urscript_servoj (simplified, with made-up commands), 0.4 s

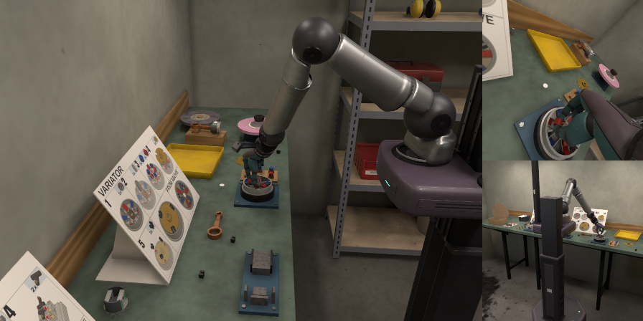R joints -10 59 -34 107 42 -3 17, 509 -215 76, 0 1 -100, 46 -89 -1, 3, tips 15 33 124, 16 57 125, 6 45 63, -10 42 56, -22 42 51. Torso joints 838. Base. Camera 443 925 709, 8 -89 -44, -100 -9 0
servoj([-0.1735, 1.0260, -0.5956, 1.8710, 0.7269, -0.0478, 0.2965])
rq_move(248)
set_thumb([0.015, 0.033, 0.124])
set_index([0.016, 0.057, 0.125])
set_middle([0.006, 0.045, 0.063])
set_ring([-0.010, 0.042, 0.056])
set_little([-0.022, 0.042, 0.051])
set_torso([0.838])
set_base([0.000, 0.000, 0.0000])

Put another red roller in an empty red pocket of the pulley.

servoj([-0.1511, 1.0527, -0.5667, 1.8588, 0.7267, -0.0751, 0.3016])
rq_move(254)
set_thumb([0.017, 0.044, 0.121])
set_index([0.018, 0.047, 0.122])
set_ring([-0.010, 0.042, 0.057])
set_little([-0.021, 0.042, 0.051])
